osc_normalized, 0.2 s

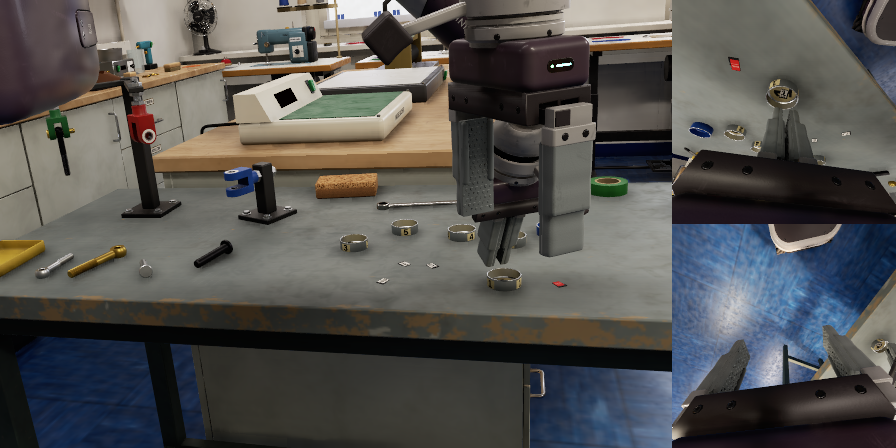R 412 -177 180, 0 0 -100, 0 100 0, 94. L 560 81 41, 5 40 -91, -99 11 -1, 7. Camera 142 -570 333, 31 90 -31, 93 -35 -8

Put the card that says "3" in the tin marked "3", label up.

[0.000, 0.000, 0.000, 0.000, 0.000, 0.000, -1.00, -0.114, 0.180, 0.053, -0.099, 0.009, 0.082, 0.82]
